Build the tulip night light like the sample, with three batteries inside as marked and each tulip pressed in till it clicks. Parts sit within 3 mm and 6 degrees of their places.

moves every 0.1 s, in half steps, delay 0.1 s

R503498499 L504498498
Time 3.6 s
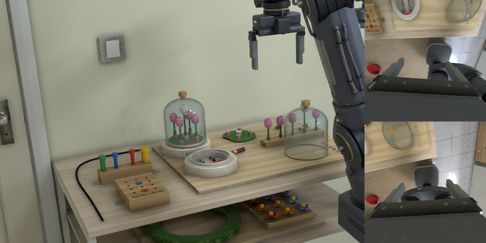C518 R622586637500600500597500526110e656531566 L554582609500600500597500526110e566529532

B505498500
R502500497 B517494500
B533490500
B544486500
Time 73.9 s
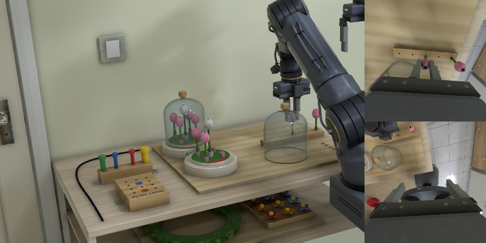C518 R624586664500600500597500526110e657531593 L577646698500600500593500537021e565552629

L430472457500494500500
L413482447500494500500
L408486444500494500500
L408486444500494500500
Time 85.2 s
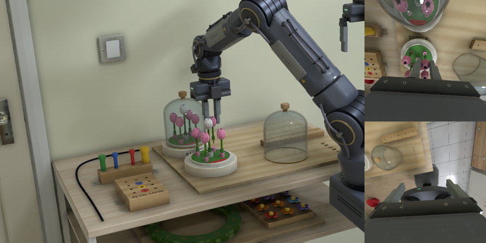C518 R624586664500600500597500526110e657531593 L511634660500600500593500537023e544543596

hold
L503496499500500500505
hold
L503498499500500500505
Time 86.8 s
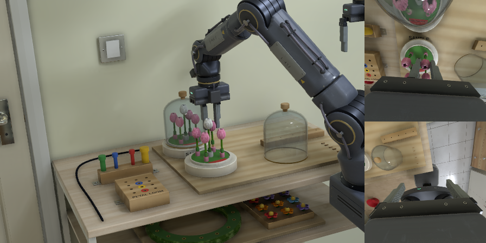C518 R624586664500600500597500526110e657531593 L511637660500600500593500537026e543545597

L503508499
L501508498
L501508498
L501508498
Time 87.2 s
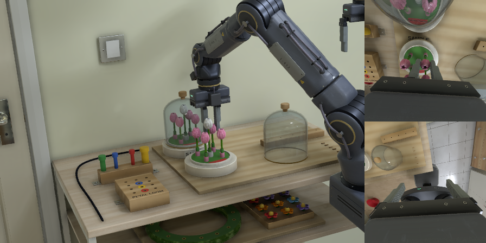C518 R624586664500600500597500526110e657531593 L511640660500600499593500537026e543545598

L501510498
hold
hold
L501504498
L501498498500500500510
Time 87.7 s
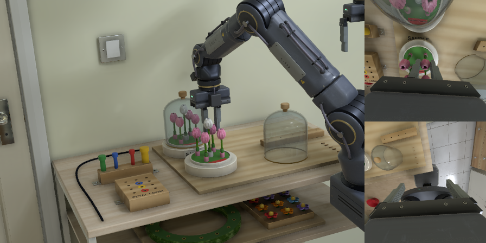C518 R624586664500600500597500526110e657531593 L511640660500600500593500537026e543545598

L501498498500500500508
hold
hold
hold
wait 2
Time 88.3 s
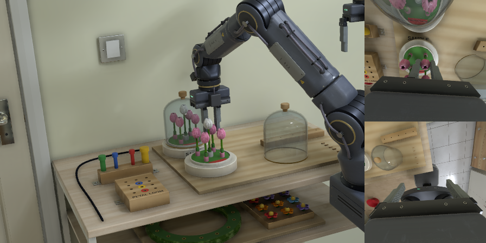C518 R624586664500600500597500526110e657531593 L511640660500600500593500537026e543545598

hold
hold
hold
L504494498
L504476498
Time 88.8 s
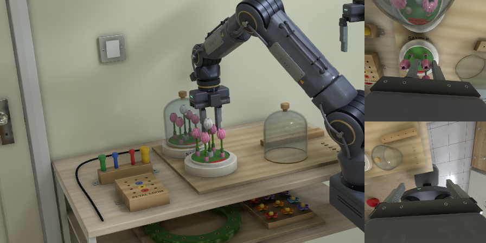C518 R624586664500600500597500526110e657531593 L511640660500600500593500537034e543545598

L507456500
L528446509
L554448517500500500514
L578456525
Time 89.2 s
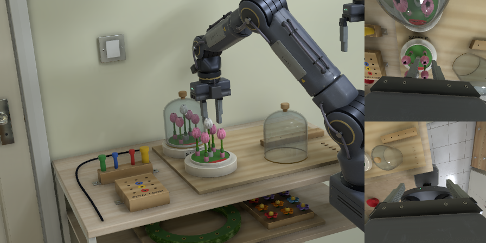C518 R624586664500600500597500526110e657531593 L513633661500600500593500537034e545543596

L590466528
L596472530
L596474530
L599472525
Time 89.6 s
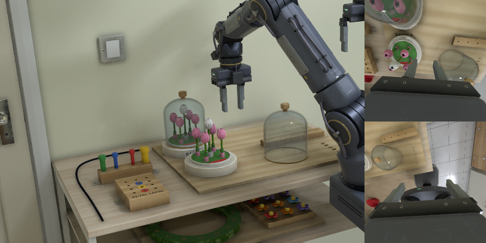C518 R624586664500600500597500526110e657531593 L530625667500600500593500537048e551539596

L599472515
L599474498
L598474485
L589478476
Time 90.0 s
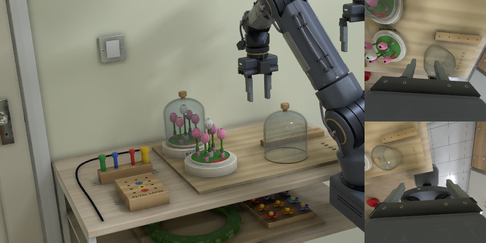C518 R624586664500600500597500526110e657531593 L551620670500600500593500537048e556536596

L575484476
L550502484
L526516491
L509514497
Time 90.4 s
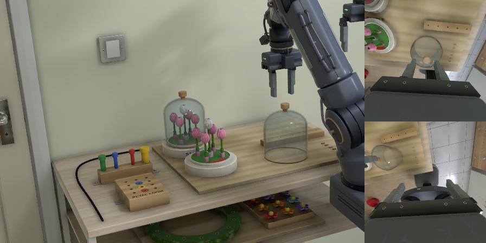C518 R624586664500600500597500526110e657531593 L566617666500600500593500537048e560533592

L504504498
hold
hold
hold
L501518498
